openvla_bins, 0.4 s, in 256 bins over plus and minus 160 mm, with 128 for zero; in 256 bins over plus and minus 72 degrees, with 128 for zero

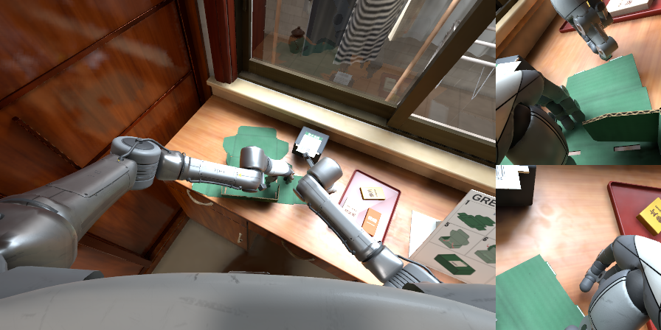R 242 107 860, -37 51 78, 89 -7 46, 27, tips 15 21 122, 17 81 123, 6 47 80, -11 43 72. L 122 72 894, 1 53 85, -95 28 -16, 60, tips 12 -12 134, 25 -88 135, 7 -88 135, -11 -89 131. Base. Head 2 58. Camera 816, 0 -53 -85

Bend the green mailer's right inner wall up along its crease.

118 133 138 128 129 130 67 128 128 128 128 128 128 128 128 128 128 128 128 128 128 128 128 128 128 139 128 127 128 129 128 128 127 128 128 128 128 128 128 128 128 128 128
